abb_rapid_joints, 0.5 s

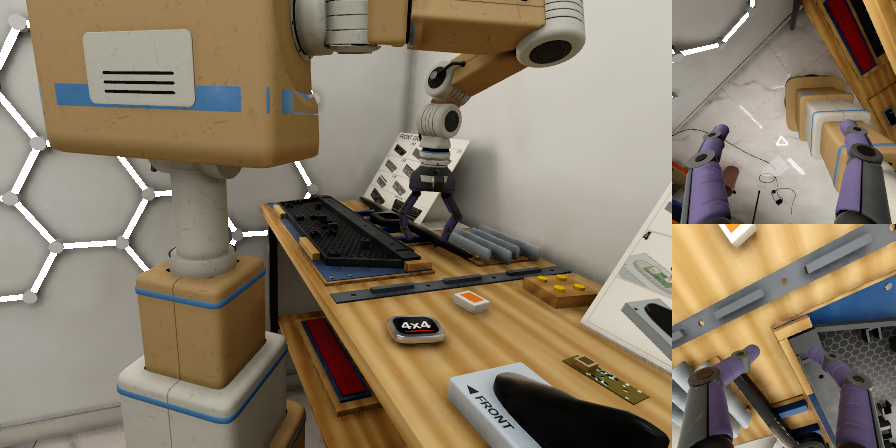R joints 99 78 -125 134 -69 -17 42, 214 -408 85, 0 0 -100, -17 99 0, 56, tips 0 -37 146, 0 36 147. L joints 112 39 -116 142 -70 1 -81, 255 256 171, 0 0 -100, 0 -100 0, 126, tips 0 75 146, 0 -74 147. Torso joints 615. Base. Camera -603 -457 328, 92 28 -27, 30 -95 3
T_ROB_R: MoveAbsJ [98.8,78.3,-124.6,133.6,-69.1,-16.8,41.8], vmax, fine, tool0;
T_ROB_R: g_MoveTo 55.6;
T_ROB_R: Set_thumb [0.0,-36.5,145.8];
T_ROB_R: Set_index [0.0,35.7,146.6];
T_ROB_L: MoveAbsJ [111.6,39.5,-115.6,142.0,-70.0,1.1,-81.0], vmax, fine, tool0;
T_ROB_L: g_MoveTo 126.1;
T_ROB_L: Set_thumb [0.0,74.6,146.0];
T_ROB_L: Set_index [0.0,-74.1,146.5];
Set_torso [615.1];
Set_base [0.0,0.0,0.0];

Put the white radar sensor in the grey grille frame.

T_ROB_R: MoveAbsJ [87.4,110.8,-113.3,132.8,-69.6,-16.6,-17.8], vmax, fine, tool0;
T_ROB_R: g_MoveTo 55.5;
T_ROB_R: Set_thumb [0.0,-36.7,145.9];
T_ROB_R: Set_index [0.0,35.5,146.7];
T_ROB_L: MoveAbsJ [111.4,39.5,-115.8,141.6,-70.0,1.0,-81.4], vmax, fine, tool0;
